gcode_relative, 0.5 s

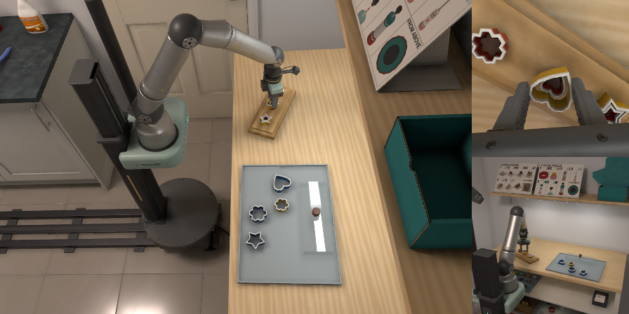R 502 122 948, 0 0 -100, 25 -97 0, 44. Camera 445 -937 2087, -6 57 -82, 100 1 -7

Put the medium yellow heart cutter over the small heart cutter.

G91 G1 X0.2 Y-0.2 Z-12.9 A0.0 B0.0 C0.0 S34.5
